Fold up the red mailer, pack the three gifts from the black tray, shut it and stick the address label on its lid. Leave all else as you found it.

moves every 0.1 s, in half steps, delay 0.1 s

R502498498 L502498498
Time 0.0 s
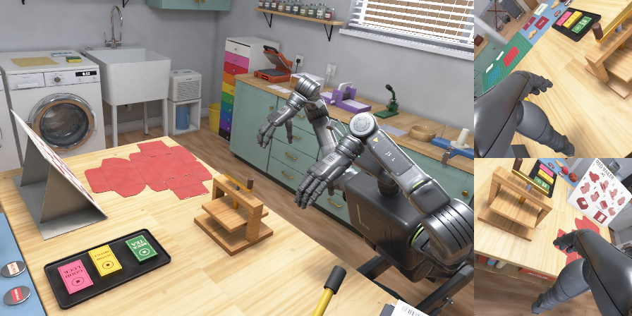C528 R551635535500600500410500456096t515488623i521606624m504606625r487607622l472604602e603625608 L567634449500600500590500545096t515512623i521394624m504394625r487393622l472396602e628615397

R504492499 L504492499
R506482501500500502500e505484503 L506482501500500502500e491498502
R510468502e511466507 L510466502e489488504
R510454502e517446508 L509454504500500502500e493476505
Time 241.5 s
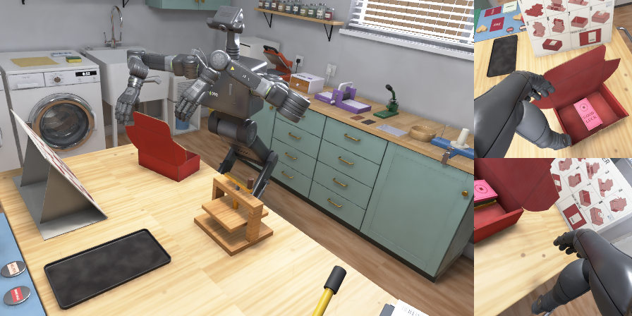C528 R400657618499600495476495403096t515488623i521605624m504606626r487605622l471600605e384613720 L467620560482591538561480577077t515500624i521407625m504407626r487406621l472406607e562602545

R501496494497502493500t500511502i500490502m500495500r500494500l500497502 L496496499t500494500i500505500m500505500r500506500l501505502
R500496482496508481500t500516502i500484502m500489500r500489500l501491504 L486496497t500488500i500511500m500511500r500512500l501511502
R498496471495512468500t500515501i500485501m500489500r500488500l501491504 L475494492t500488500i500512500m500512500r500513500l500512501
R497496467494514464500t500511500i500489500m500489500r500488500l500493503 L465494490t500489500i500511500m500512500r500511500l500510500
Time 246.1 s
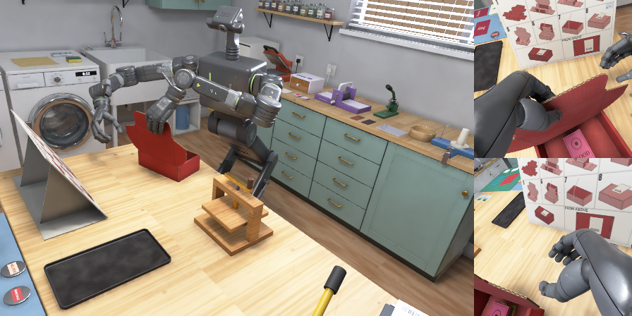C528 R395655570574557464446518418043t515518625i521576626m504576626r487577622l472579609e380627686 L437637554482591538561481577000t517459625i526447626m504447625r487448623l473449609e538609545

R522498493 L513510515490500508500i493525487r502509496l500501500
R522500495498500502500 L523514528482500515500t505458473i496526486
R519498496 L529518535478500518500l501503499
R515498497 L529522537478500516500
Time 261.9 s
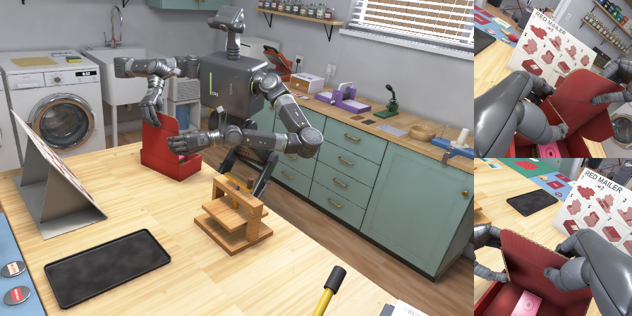C528 R440637564531593479452496412000t517541623i521554626m504552625r487550621l472549609e385609656 L457648555420531551555507583042t515483624i521427625m504427625r488425622l473422609e586643559

R502500502t500499500i500502500m500502500r500502500l500501500e500490498 L497498495500500498500t500499500i500504500m500505500r500505500l500504500
R502494502t500499500i500502500m500502500r500502500l499502500 Lt500499500i500505500m500506500r500505500l500504500
Rt500496500i500504500m501505500r500505500l500504500 L500498500502502498500i500505500m500505500r500505500l500504500
R503478505t499490500i500510499m500512500r500513500l500518500 L500498500i500505500m500505500r500505500l500505500
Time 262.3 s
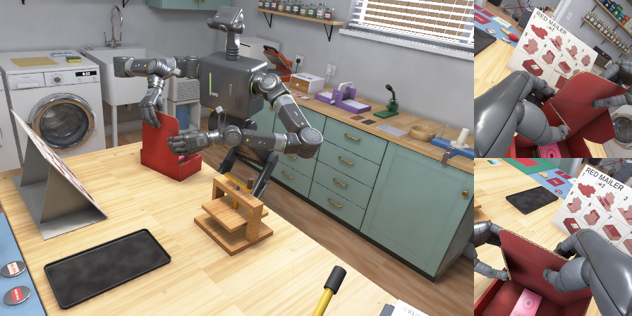C528 R440637564531593481452498413002t517539623i521556626m504555625r487553621l472551609e386608655 L456648553420531551555506583037t515486624i521433625m504434625r488432622l473428609e586643559

R503456505t499485501i500517499m500516500r500517500l500521500 L500498498i500505500m500506500r500505500l500505500
R501430504t499483501i499522498m499516500r500518500l500518500 Li500505500m500505500r500505500l500505500
R501418504i499514499r500512500l500512500 L500498500t500494499i500502499m500501499r500506500l500506500
R495428487510502500500t499493500i500504500l500507500 L498498500502500498500t501475495i499510496m501505497r500506500l500508500
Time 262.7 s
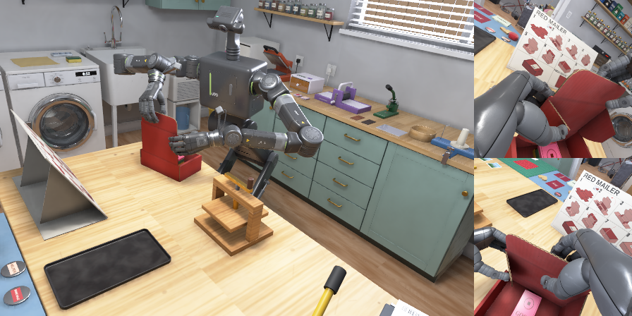C528 R440630565531593481452498413033t516524624i521574625m505571625r487570621l472571610e386604654 L457647553420531552556505583032t515485624i521438626m504440626r488438622l473434609e586641558

R489452465526502502500i500497501 Lt503459488i499518492m501509495
R484482445540500503500 L500498498t505458483i499522490m501512494r501508497
R483502439545498502500i500498501 L500498498t503474489i499519491m500507497
R482514441545498502500 L500496498t503475488i499524489m500511496l500506500
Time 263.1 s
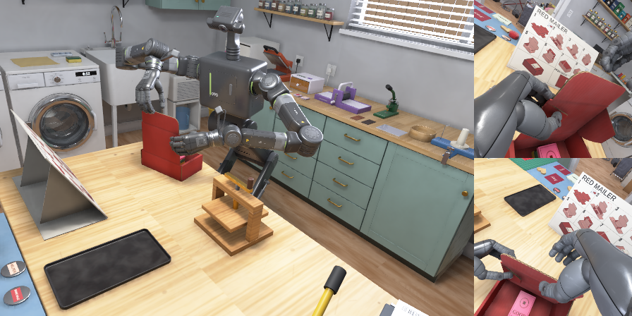C528 R438620559530595494451510414044t515517624i521577625m504576625r487577621l472578610e392596645 L456647553421531552556504583002t516462620i520446623m504446622r488445621l473441610e586641558

R482514441543500501500 L500496502500502498500t503473487i498525488m500513496r500502499l500507500
R482514445540500503500 L500498502503502497500t502471486i496525488m501513496l500507500
R482514451534500502500 L498504502507500495500t503468484i497526487m502513495l500505499e495486493
R485520458530500503500 L496506499512500492500t503466483i498527487m503514494r500501500
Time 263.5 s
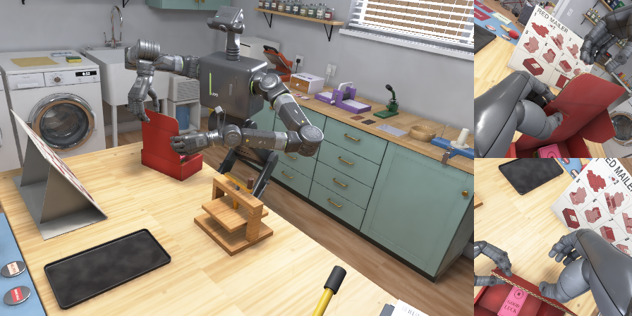C528 R435623548529593523452536420044t515517624i521576626m504576625r487577621l472578610e407592629 L456647552421531553557502582001t516465622i521448624m502449624r488449619l473448610e585639557

R487536468526500502500e593492443 L493510494518500485500
R489552477520502502500e578504454 L490514492525500481500t503464482
R489550487 L486520489528500477500
R495542495 L486524489529500478500t503463480m502513492r500502500l501501500
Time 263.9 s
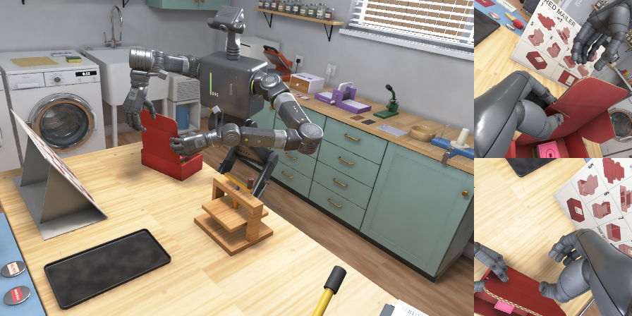C528 R433629542529587541452550428044t515517624i521576626m504576625r487577621l472578610e425590617 L455648550423530556556490582001t516466623i521451625m503450625r488449620l472451609e583636555

R496524501 L489526493525500479500
L492526498520502482500
L497524505513502487500t503462481i498523487m501514492r500503499l500502499
Lt504461479i498522488m500512493
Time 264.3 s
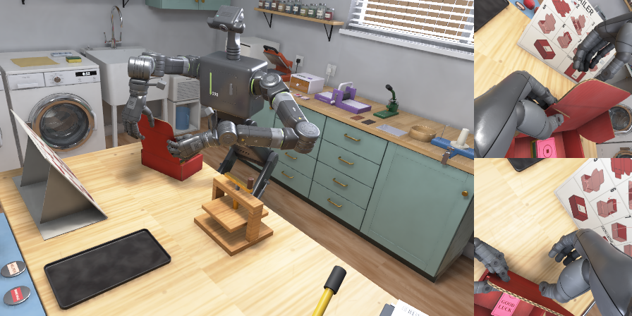C528 R433635541528587541451550429044t515517624i521576626m504576625r487577621l472578610e425593616 L453649547426528561554471579001t516467623i521451625m505450625r488449620l473450609e579635553

hold
hold
hold
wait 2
R497498505
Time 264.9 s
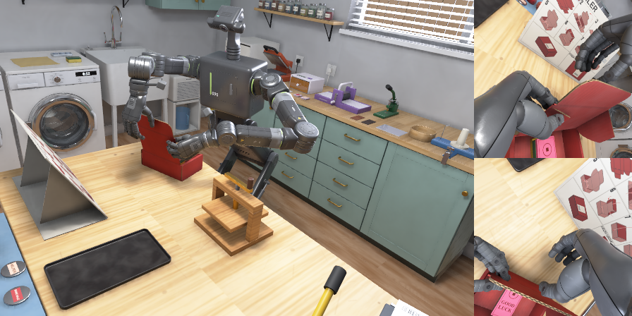C528 R433635541528587541451550429044t515517624i521576626m504576625r487577621l472578610e425593617 L453649547427528562554468578001t517467623i521452625m506450625r488449620l473450609e579635553

hold
hold
hold
L499524512
L499528512
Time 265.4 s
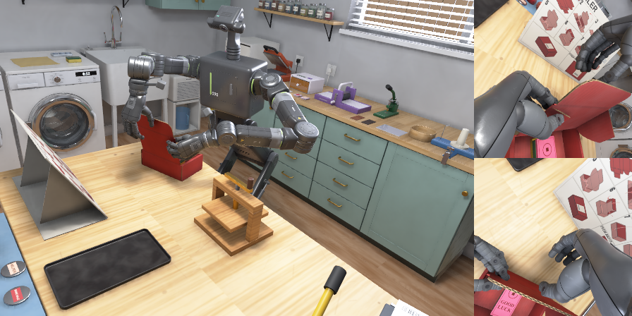C528 R432635541528587541451550429044t515517624i521576626m504576625r487577621l472578610e424593617 L453649547427528562554468578001t517467623i521452625m506450625r488449620l473450609e579635553

R500498502 L501530513
L501532515
L501532515
hold
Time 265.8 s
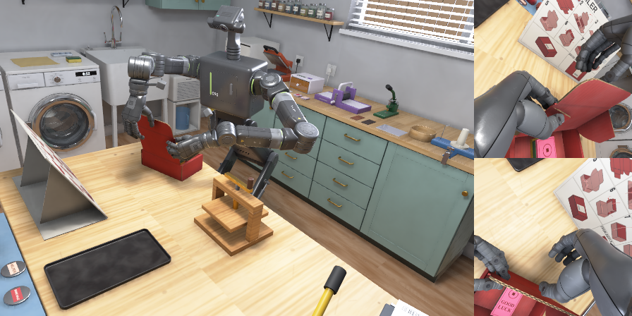C528 R432635541528587541451550429044t515517624i521576626m504576625r487577621l472578610e425593617 L453649546426527562554469578001t518467623i521451625m506450625r488449620l474450609e579635553

hold
R507492506505496497500
R516486510510494494500
R526480522507494495500
R529480537500496498500
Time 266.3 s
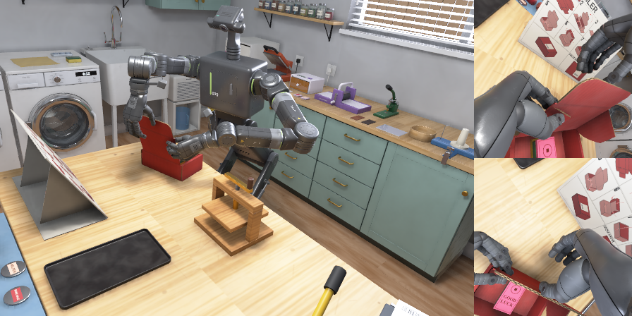C528 R435633542529584545454554430044t515517624i521576626m504576625r487577621l472578610e427593615 L453649546426527562554468578001t518467623i521451625m506451625r488450620l474450609e579635553

R526484547
R526494549502500498500
R527506545509500496500t499493501e474502517
R522516538512500492500t499490501e484506507
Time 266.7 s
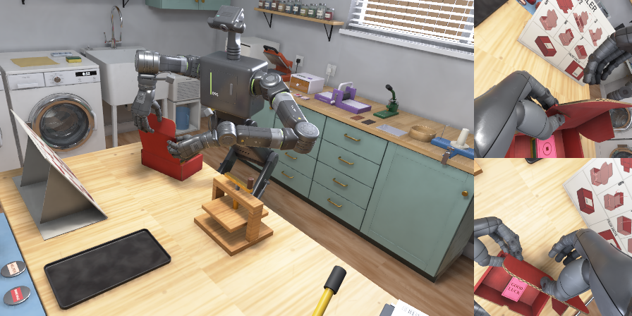C528 R440631550529584546454554429036t516525623i521576626m504576625r487577621l472578610e418592620 L454649547427527562554469578001t518468623i521453624m506451624r488450620l474450609e579635553

R515514524t498488501 L498532508
Rt498486502
Rt498486501
R501502504t499488501
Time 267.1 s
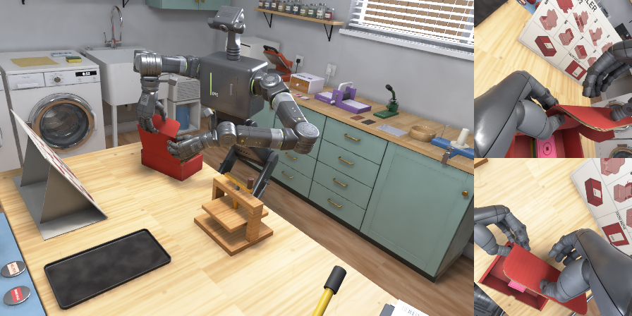C528 R442633554531581549456558432042t515519624i521576626m504576625r487577621l472578610e416593622 L454649547427527562554468578001t518468623i521453624m506451624r488450620l474450609e579635553

hold
hold
hold
Rt500496500
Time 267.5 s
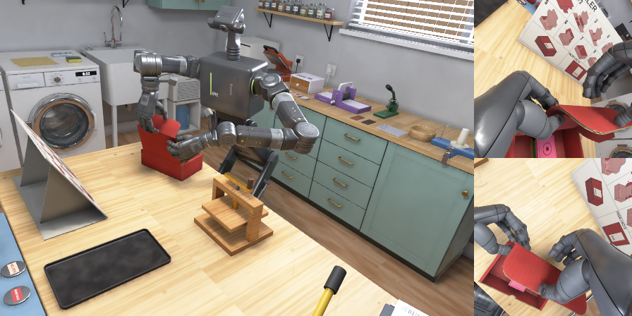C528 R442633554531581549456558432047t515514625i521576626m504576625r487577621l472578610e416593622 L454649547427527562554468578001t518468623i521453624m506451624r488450620l474450609e579635553

R503504507 L499530512499500494500
R509510516498500502500t500497500 L503528515495500497500
R517516526495500503500t500498500 L506526520489498502500
R523520536493498505500t500499500 L511524525484498507500
R524524540491498504500 L514522528480498508500
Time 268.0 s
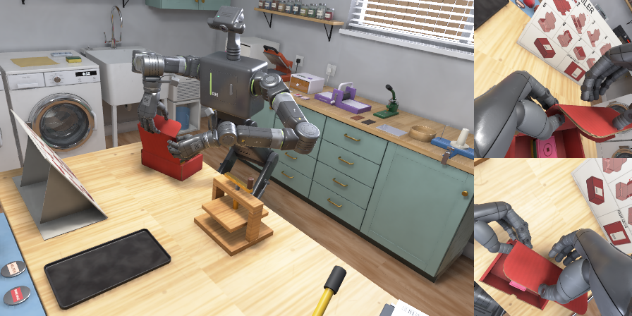C528 R444635556531582548455557431048t514514625i521576626m504576625r487577621l472578610e413594624 L454649548426528561554473579001t518468623i521453624m506451624r488450620l474451609e580635553

R522528538490500506500t501501500 L516520528477498509500
R519530533490500506500t501501500i500499500r500499500l500499500 L515520526477496511500
R518532531488500508500t501510499i500495499m500498500r500494500l500494500 L515518526477496513500
R515534526488500508500 L515516524477496511500
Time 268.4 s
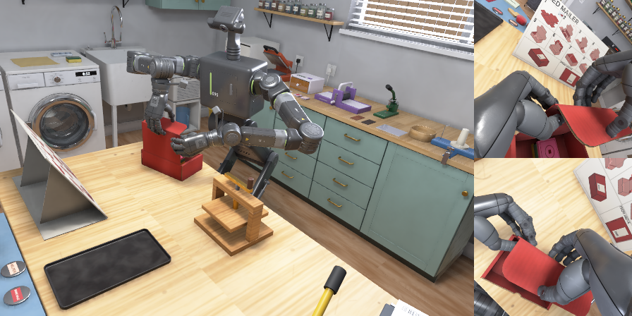C528 R448639563527586543454551427051t515510625i521577626m504576625r487576621l472578610e407596628 L457648552422530555555491583001t518468623i521453624m506451624r488450620l474450609e585637556

R510534519490500506500e485508513 L512514519482498508500
R506528510495500503500r501500500e492504507 L508514512487498505500
R501518504t500509499r501500500
hold
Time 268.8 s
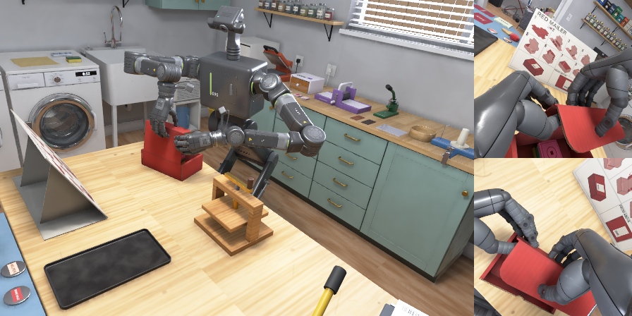C528 R451644567524590537452544424046t515513624i521573625m504575625r487571621l472572610e403597631 L459648555419530550555508583001t517468623i521452624m506451624r488449621l474450609e589641560

hold
R498508502498500502500 L500508500t503466485i498517491m499510495
R500508502497500503500t501508500 L500504500t501486496i499507497m499504498r500501500l500501500
R501508504495500503500 L498500500t500501500i500499500m501500500r500499500l500499500
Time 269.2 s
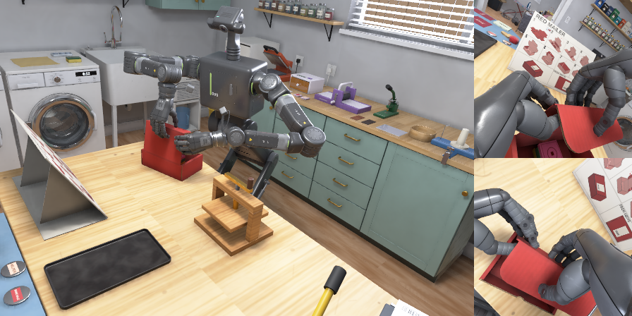C528 R451645567523590536452543424045t515514624i521573625m504575625r488572621l472572610e403597631 L459648556419530550554509583001t517468623i521452624m505451625r488449621l474450609e589642560

R501508504495500503500 L498498500m503499500r500499500l500499500
R501508506495502503500 Lt500501500i500498500m501498500r500498500l500498500
R503508507495500503500m500499500r499499500 L502496500t500500499i500497500m501497499r500497500l500497500
R503508507495500503500 L519490490t500502499i500493500m501493500r500493500l499493500
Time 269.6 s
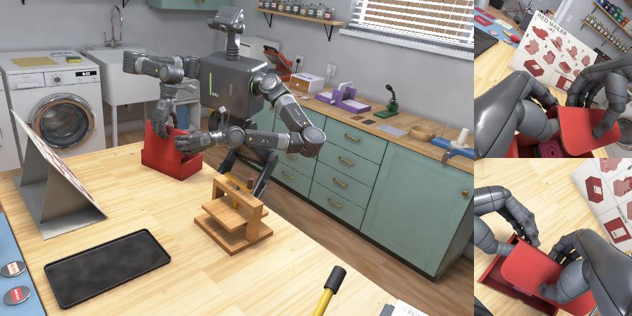C528 R451646567521592533451539422044t515515624i521573625m504574625r488572621l472572610e402597632 L459648555419531550554507584007t517472624i521451624m506450625r488448621l474448609e589642560

R503508505495500503500 L537484480t499506500i500484501m500486501r500488500l498484500
R501506504 L542482477t498509500i500483501m499485501l499487500
R501506504498500502500 L535486481t498507500i500487500m498488500r500489501
Rt502507499 L528490486t499503500i500494500l500493500
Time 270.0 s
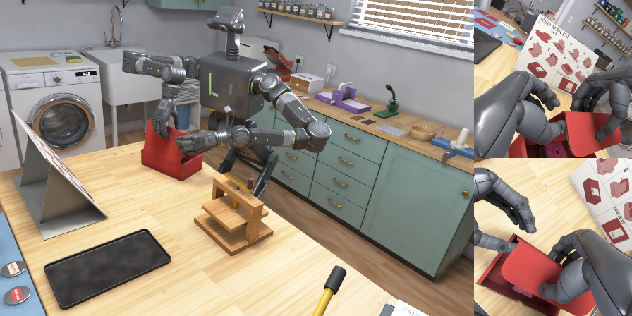C528 R451646568519593530450536421044t515515624i521573625m504574625r487571621l472572610e402597633 L465646552419531549554507584028t516479624i521437625m506436625r487437621l473434610e594635560

R500504502500500502500 L525490489t500498500e523448499
R498504502500502502500 L527490488t500495500e520446500
R500504502 L527490488t500494500e521464507
R501506504495500503500 L534492485500498500500e525486516
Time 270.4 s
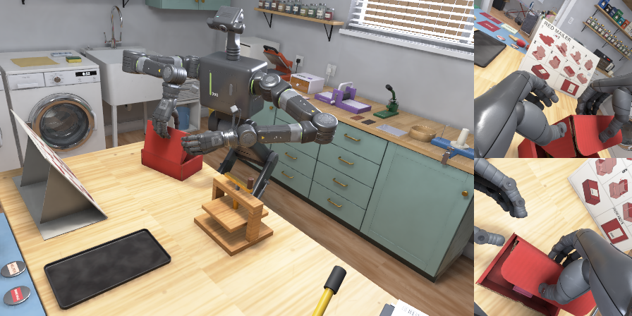C528 R452646568518594529449535421044t515515624i521573625m504574625r487571621l472572610e402596633 L470644549419531550554507584035t515480624i521431625m504430625r487430622l473427610e599625560

R506508511488500508500 L547490490
R510512521481500512500 L562492489
R515514526476500515500 L569492493
R518516529473500519500 L564494498
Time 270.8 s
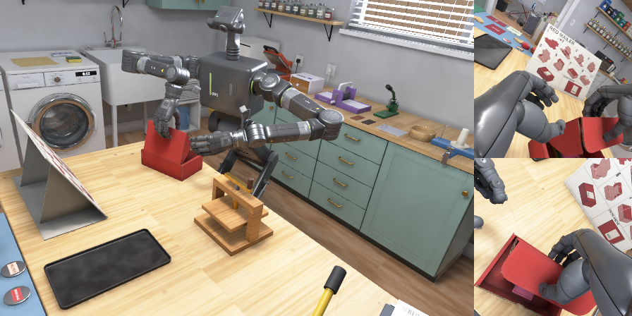C528 R452647569514596523448527419043t515515624i521573625m504574625r487571621l472572610e401596634 L479643546418531549553507585031t515476624i521431625m504430625r487430622l473427610e606625566

R518520529471502520500 L545496502
R518522529471502520500t502508500i500496500m500498500l500498500 L522498503
R516524528471500518500
R515526526471500518500e516498485
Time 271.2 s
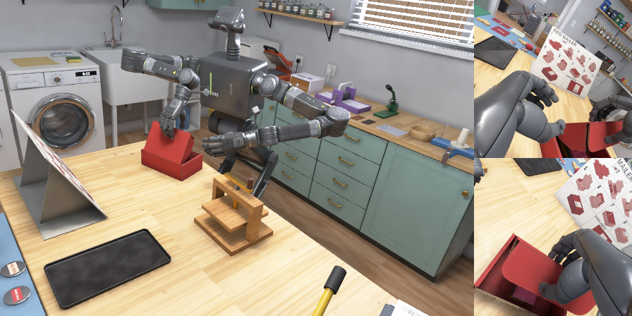C528 R456650574502600503446504416043t515516624i521573625m504574625r487571621l472572610e400595635 L489642546418531549553507584031t515476624i521431625m504430625r487430622l473427610e613623572

R515528524471500520500e519504478
R513530523471500520500i500497500r500499500e525508473
R514532521471500520500
R512534519469502520500
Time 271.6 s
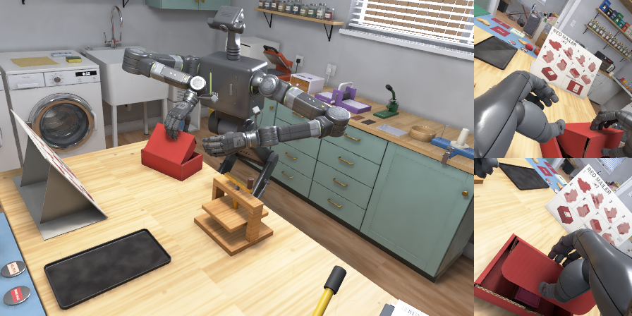C528 R458655578489598484447480417042t515516625i521572625m504573625r487571621l472571610e403596632 L489642546418531549553507584031t515476624i521431625m504430625r487430622l473427610e613623572

R509528514476502515500
R503516507488500508500
hold
hold
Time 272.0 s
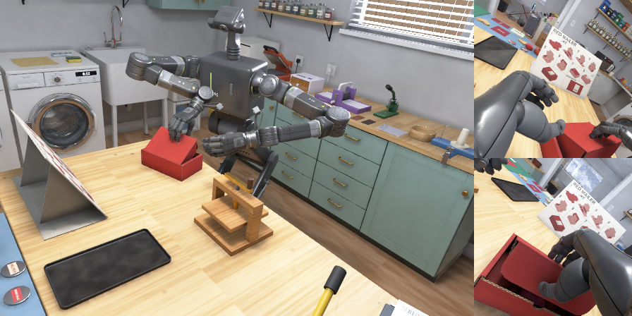C528 R460659581480593469450463422041t515516625i521572625m504573625r487571621l472571610e408599627 L489642546418531549553507584031t515476624i521431625m504430625r487430622l473427610e613623572

Rt501507499
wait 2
R495502495498502502500
R495504495497502503500
R497506497495500505500
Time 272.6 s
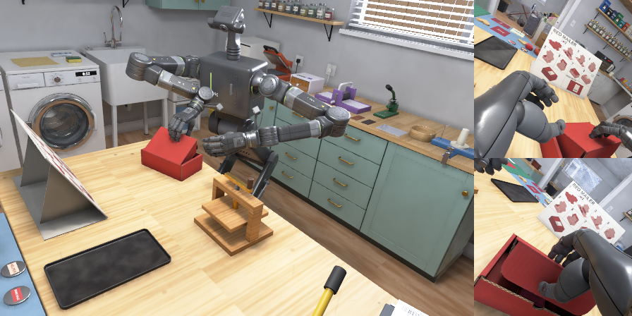C528 R460659581480592468450462422041t516517624i521572625m504573625r487571621l472571610e408600627 L489642546418531549553507584031t515476624i521431625m504430625r487430622l473427610e613623572

R500510502492500507500t500507499r501499500
R501514504490500508500
R501516504488502508500
R501516504488500508500
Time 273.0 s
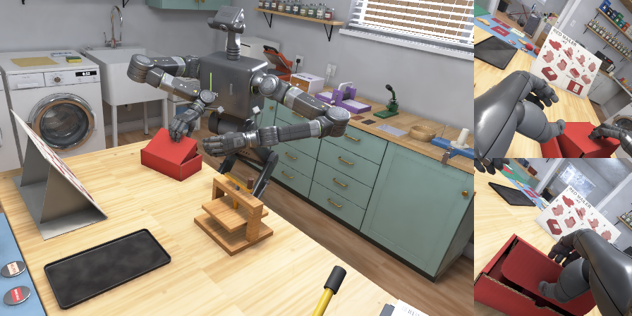C528 R460661581476590463452456424041t516517624i521572625m504573625r488571621l472571610e410601625 L489642546418531549553507584031t515476624i521431625m504430625r487430622l473427610e613623572

R501516504490500506500
R500516502492500507500
R500514502495502505500
R498510500
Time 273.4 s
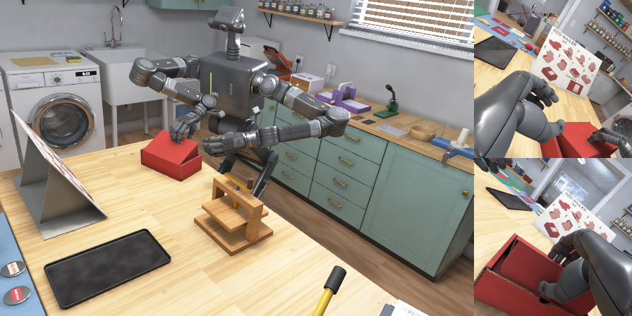C528 R460664582473586457454449427041t516517624i521572625m504573625r488571621l472571610e413604622 L489642546418531549553507584031t515476624i521431625m504430625r487430622l473427610e613623572

Re505498495
hold
R497502497500500502500
hold
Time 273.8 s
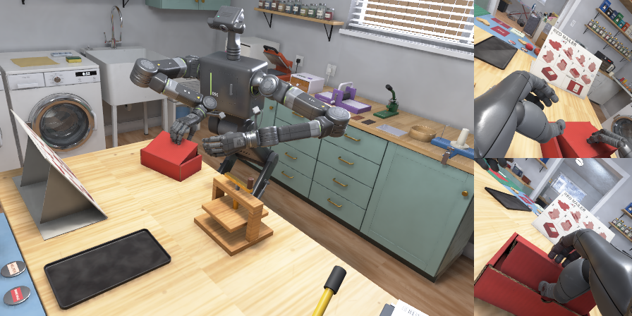C528 R460664582472586456454448428041t516517624i521572625m504573625r488571621l472571610e414605621 L489642546418531549553507584031t515476624i521431625m504430625r487430622l473427610e613623572

hold
Lt500501501i500497501m500501500
Lt500510502i499488502m500510494r500505497l500502499
Lt500522502i497476501m501522477r501520484l503516494
Lt500530499i495471498m501522462r502529464l506531478
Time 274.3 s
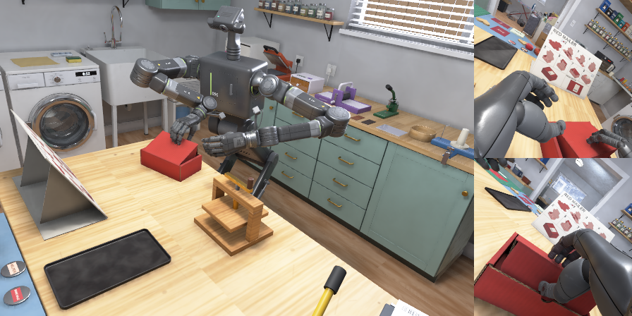C528 R460664582472585456454448428041t516517624i521572625m504573625r488570621l472571610e414605621 L489642546418531549553507584035t515479625i521426626m504433623r487431621l473428609e613623572

Lt500526497i498477497m499514460r502521456l506530461
Li498487497m501504475r501509466l502514461
Li498496498r501501482l501503477
Lm501500496l500499490
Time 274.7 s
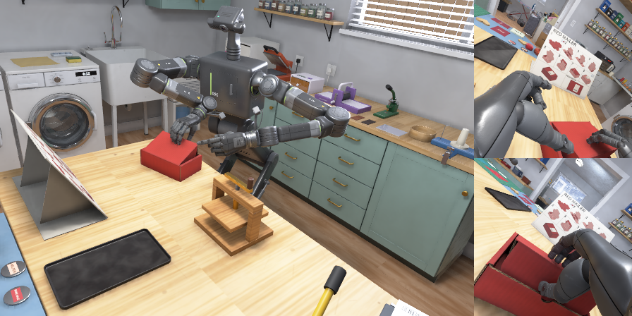C528 R460664582472585456454448428041t516517624i521572625m504573625r488570621l472571610e414605621 L489642546418531549553507584070t515511623i517395624m505456578r490460574l479462571e613623572

Lr500499497l500500496
Rt499506499i500496499r499500500 Lt500499500i499501501r500499498l500500497
R498500500503502497500t500503500i500498500m500499500 L504498499492504500500t500494501i500513502
R499502504508504493500t500499500i500501500m500501500r501500500 L515496495480510500500t500489501i500519502r500500499
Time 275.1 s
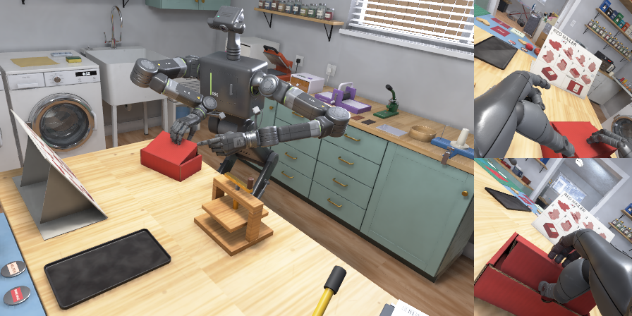C528 R460664582472585456454448428041t516517624i521572625m504573625r488570621l472571610e414605621 L489642546418531549553507584072t515512623i515395623m506456574r490460567l479461560e613623572

R501504504517504487500r501501500l500501500 L524496493470514497500t500485501
R501506504528502484500t500499500i500502500m500502500r501502500l500502500 L528496492468514497500t500487500i500511500e511508515
R499506504533500479500t500497500i500502500m500502500r500503500l500503500 L530496494467514499500t500487500i500512500e511514517
R499506504534500477500i500503500m500502500r500503500l500503500 L530496494467514499500t500487500i500512500e508524518
